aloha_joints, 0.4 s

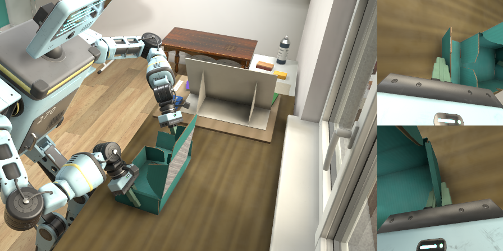R joints 89 36 -80 119 31 -88 79, 511 -124 31, 54 0 -84, 0 -100 0, 8. L joints 106 65 -97 122 54 -43 64, 513 226 55, 49 -36 -79, -19 -93 31, 0. Torso joints 354. Base. Camera 950 -975 1002, -26 79 -56, 93 35 7
[1.852, 1.135, -1.685, 2.125, 0.944, -0.749, 1.110, 0.00, 1.546, 0.624, -1.388, 2.077, 0.544, -1.539, 1.378, 0.07, 0.354, 0.000, 0.000, 0.000]

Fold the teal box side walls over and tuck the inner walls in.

[1.995, 0.845, -1.652, 2.195, 0.890, -1.227, 1.432, 0.18, 1.546, 0.624, -1.386, 2.075, 0.551, -1.535, 1.376, 0.00, 0.353, 0.000, 0.000, 0.000]
